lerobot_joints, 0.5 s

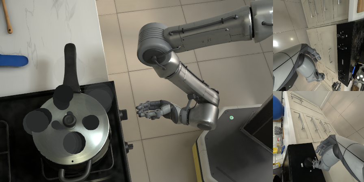R joints 49 55 -125 118 16 -112 -50, 404 -463 847, 78 -63 0, -43 -53 -73, 27, tips 15 29 134, 26 73 135, 7 72 135, -11 44 71. L joints 29 55 -43 95 114 -47 75, 584 178 918, -18 -98 0, -49 9 87, 50, tips 13 -18 134, 26 -84 136, 7 -84 136, -11 -43 71. Torso joints 814. Base. Camera 829 -215 2105, -34 -23 -91, -63 77 5
{"right_j1.pos": 48.8, "right_j2.pos": 54.7, "right_j3.pos": -125.5, "right_j4.pos": 117.6, "right_j5.pos": 16.3, "right_j6.pos": -112.2, "right_j7.pos": -50.4, "right_grip.pos": 26, "right_thumb_x.pos": 15.0, "right_thumb_y.pos": 28.9, "right_thumb_z.pos": 134.4, "right_index_x.pos": 25.7, "right_index_y.pos": 72.7, "right_index_z.pos": 135.3, "right_middle_x.pos": 7.1, "right_middle_y.pos": 72.1, "right_middle_z.pos": 134.9, "right_ring_x.pos": -10.7, "right_ring_y.pos": 43.7, "right_ring_z.pos": 71.3, "left_j1.pos": 29.0, "left_j2.pos": 55.0, "left_j3.pos": -43.3, "left_j4.pos": 95.2, "left_j5.pos": 113.9, "left_j6.pos": -46.8, "left_j7.pos": 75.0, "left_grip.pos": 48, "left_thumb_x.pos": 13.2, "left_thumb_y.pos": -17.9, "left_thumb_z.pos": 134.2, "left_index_x.pos": 25.6, "left_index_y.pos": -83.6, "left_index_z.pos": 135.7, "left_middle_x.pos": 6.7, "left_middle_y.pos": -84.0, "left_middle_z.pos": 135.5, "left_ring_x.pos": -11.0, "left_ring_y.pos": -43.5, "left_ring_z.pos": 70.9, "t1.pos": 813.5, "forward.pos": 0.0, "left.pos": 0.0, "turn_left.pos": 0.0}

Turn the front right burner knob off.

{"right_j1.pos": 50.0, "right_j2.pos": 57.7, "right_j3.pos": -125.1, "right_j4.pos": 116.8, "right_j5.pos": 13.1, "right_j6.pos": -106.6, "right_j7.pos": -49.5, "right_grip.pos": 27, "right_thumb_x.pos": 15.2, "right_thumb_y.pos": 29.0, "right_thumb_z.pos": 134.4, "right_index_x.pos": 25.7, "right_index_y.pos": 72.8, "right_index_z.pos": 135.3, "right_middle_x.pos": 7.1, "right_middle_y.pos": 72.2, "right_middle_z.pos": 134.9, "right_ring_x.pos": -10.7, "right_ring_y.pos": 44.1, "right_ring_z.pos": 70.5, "left_j1.pos": 29.0, "left_j2.pos": 55.0, "left_j3.pos": -43.3, "left_j4.pos": 95.2, "left_j5.pos": 113.9, "left_j6.pos": -46.8, "left_j7.pos": 75.0, "left_grip.pos": 48, "left_thumb_x.pos": 13.2, "left_thumb_y.pos": -17.9, "left_thumb_z.pos": 134.2, "left_index_x.pos": 25.6, "left_index_y.pos": -83.6, "left_index_z.pos": 135.7, "left_middle_x.pos": 6.7, "left_middle_y.pos": -84.0, "left_middle_z.pos": 135.5, "left_ring_x.pos": -11.0, "left_ring_y.pos": -43.5, "left_ring_z.pos": 70.9, "t1.pos": 813.5, "forward.pos": 0.0, "left.pos": 0.0, "turn_left.pos": 0.0}
